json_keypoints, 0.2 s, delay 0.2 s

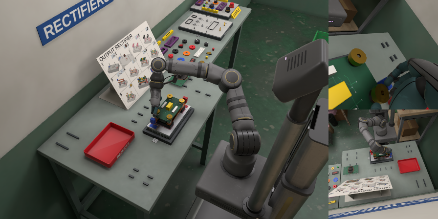R 467 4 104, 1 0 -100, -30 95 0, 20, tips 14 17 91, 14 62 92, 6 37 62. Base. Camera -10 775 1032, 35 -61 -71, -87 -49 0
{"arm": {"points": [465.4, 3.5, 224.3, 472.6, -15.8, 104.3, 460.4, 22.8, 104.2], "thumb": [13.8, 16.6, 90.5], "index": [13.6, 62.4, 91.7], "middle": [5.6, 36.8, 62.0]}, "base": [0.0, 0.0, 0.000]}

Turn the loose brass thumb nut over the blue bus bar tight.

{"arm": {"points": [462.2, 5.7, 222.4, 482.6, -5.7, 103.0, 447.7, 14.9, 101.9], "thumb": [13.4, 16.4, 90.5], "index": [13.1, 62.5, 91.7], "middle": [5.7, 36.9, 62.1]}}
